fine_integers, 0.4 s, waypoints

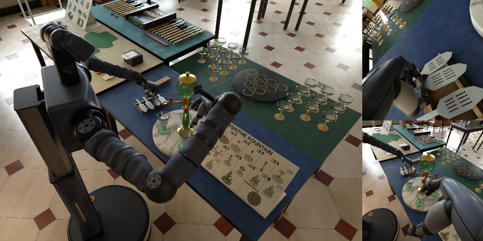R 430 -281 521, -42 27 -87, 54 84 0, 80, tips 15 -1 125, 24 94 125, 6 94 125, -10 41 66, -22 39 59. L 509 448 44, 0 0 -100, -99 -12 0, 0, tips 17 -35 106, 19 -55 108, 6 -43 68, -10 -41 60, -22 -40 54. Base. Camera 78 -906 1193, 31 65 -70, 91 -42 2
42980,-28052,52150,-7422,-25254,-2003,8003,1517,-78,12463,2382,9438,12549,598,9413,12543,-988,4073,6570,-2162,3881,5949,50902,44844,4360,-23540,20778,9,0,1720,-3482,10589,1872,-5498,10762,637,-4340,6818,-967,-4082,6045,-2151,-4043,5439,0,0,0

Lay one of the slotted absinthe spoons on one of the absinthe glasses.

43001,-28048,52141,-7424,-25255,-2003,8054,1531,-55,12466,2379,9453,12547,594,9427,12543,-989,4077,6533,-2142,3883,5952,57372,36146,12891,-21119,23369,-905,0,1742,-3581,10539,1875,-5362,10690,627,-4339,6868,-972,-4096,6037,-2130,-4047,5422,-7,0,-1
